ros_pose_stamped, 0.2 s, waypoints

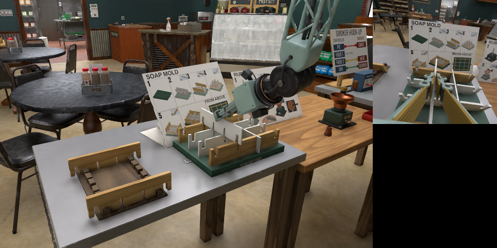R 861 -290 149, 82 1 -58, 1 -100 0, 5. Base. Camera 117 307 510, 79 -48 -38, -52 -85 1
pose: {position: {x: 0.8614, y: -0.2901, z: 0.1488}, orientation: {x: -0.887, y: -0.005, z: -0.461, w: 0.004}}
gripper: {position: 0.0047}
base: {forward: 0.0000, left: 0.0000, turn_left: 0.000}

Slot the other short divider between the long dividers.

pose: {position: {x: 0.8615, y: -0.2902, z: 0.1332}, orientation: {x: -0.887, y: -0.005, z: -0.461, w: 0.004}}
gripper: {position: 0.0000}
base: {forward: 0.0000, left: -0.0001, turn_left: 0.000}
